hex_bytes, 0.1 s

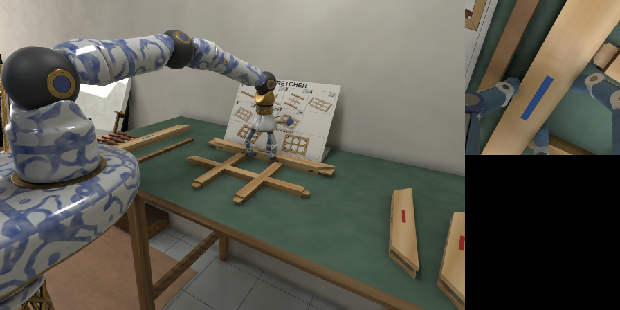R 129 374 948, 6 100 3, -52 6 -85, 64, tips 0 -36 150, 38 19 147, -37 19 145. Base. Camera 404, 1 38 92, 100 -3 0

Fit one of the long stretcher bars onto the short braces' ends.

7FF8327FF800800800A72800800800800800800800800800800800800
